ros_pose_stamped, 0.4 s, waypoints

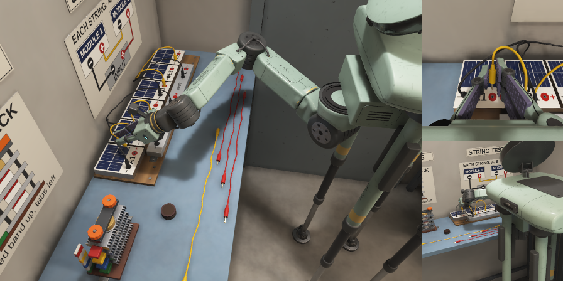R 850 76 99, 82 -5 -58, -6 -100 0, 11. Camera 499 699 806, 8 -67 -74, -99 -12 -1
pose: {position: {x: 0.8499, y: 0.0761, z: 0.0992}, orientation: {x: 0.887, y: -0.027, z: 0.461, w: 0.012}}
gripper: {position: 0.0113}

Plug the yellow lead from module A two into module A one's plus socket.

pose: {position: {x: 0.8405, y: 0.0761, z: 0.0899}, orientation: {x: 0.887, y: -0.027, z: 0.461, w: 0.013}}
gripper: {position: 0.0081}
